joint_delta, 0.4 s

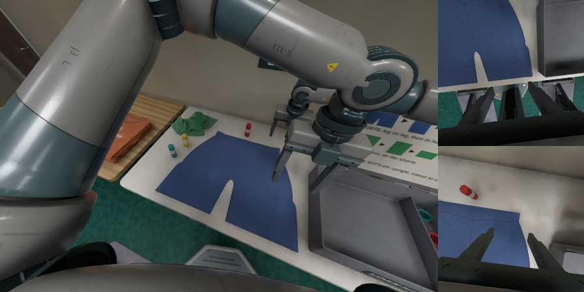R joints 98 40 -105 103 -98 77 -101, 654 -227 171, 18 -5 -98, -25 -97 0, 85. L joints 119 -8 -95 107 -59 73 -85, 336 -166 310, -9 3 -100, -24 -97 0, 85. Torso joints 738. Base. Head 7 49. Camera 134 7 660, 65 8 -75, 12 -99 0

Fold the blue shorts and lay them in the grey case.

R475489491474466475494490 L445429445501441434546490 B500500500 E500500
